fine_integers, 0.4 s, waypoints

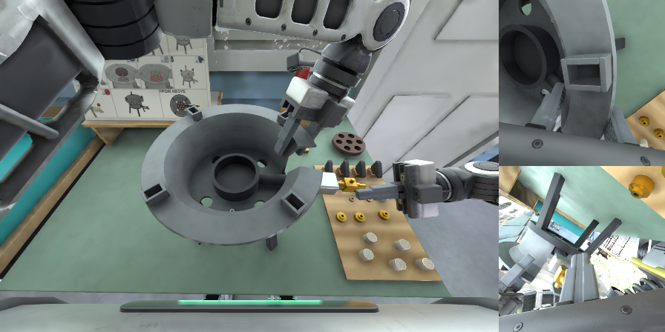R 294 -254 116, 1 96 -28, -69 -20 -70, 0. L 353 -84 202, -19 33 -93, 31 -87 -37, 44. Base. Head 0 52. Camera 115 0 448, 62 0 -79, 0 -100 0
29403,-25389,11578,-17549,7070,5167,0,35301,-8411,20204,-27280,-4872,1884,4375,0,0,0,4,9082

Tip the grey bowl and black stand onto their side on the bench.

29614,-24341,11270,-18107,6650,5537,47,35311,-8429,20189,-27441,-4853,1861,3436,-19,1,4,24,9063
